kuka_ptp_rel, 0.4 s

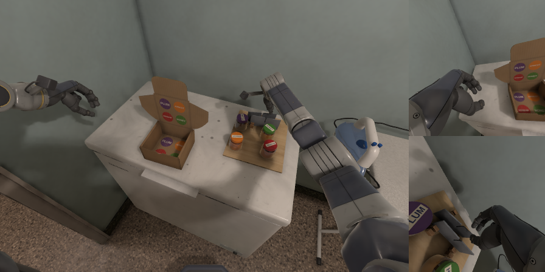R joints 12 68 -47 28 13 -57 18, 748 -293 92, -4 -34 -94, 99 -12 0, 14, tips 15 32 124, 24 61 125, 6 61 125, -10 40 66, -21 39 59. L joints 75 70 -67 92 77 -62 17, 559 350 264, 19 -34 -92, -98 -7 -18, 22, tips 15 -28 124, 23 -66 125, 6 -65 125, -11 -40 66, -21 -39 59. Torso joints 649. Base. Head 0 49. Camera 112 1 657, 65 0 -76, 0 -100 0

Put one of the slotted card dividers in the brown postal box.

R: PTP_REL {A1 0.02, A2 -0.02, A3 -0.01, A4 0.06, A5 -0.01, A6 -0.03, A7 0.01}
R: GRIP(14.6)
R: SET_little({little_x -0.2, little_y 0.0, little_z 1.1})
L: PTP_REL {A1 -5.08, A2 -2.64, A3 0.60, A4 -11.82, A5 8.23, A6 0.02, A7 -26.50}
L: GRIP(21.9)
L: SET_ring({ring_x 1.2, ring_y 0.1, ring_z -0.2})
